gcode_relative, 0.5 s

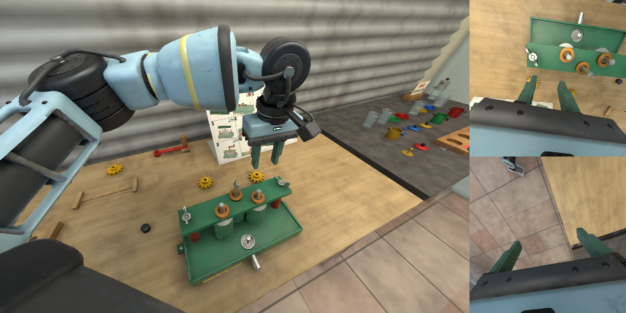R 490 -349 308, -1 0 -100, 86 51 -1, 110. L 503 36 209, 1 0 -100, -55 83 0, 42. Base. Head 17 41. Camera 210 24 472, 72 22 -66, 29 -96 0

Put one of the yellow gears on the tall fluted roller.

T2 G91 G1 X-2.4 Y131.5 Z-31.5 A0.0 B0.2 C3.3 S41.6
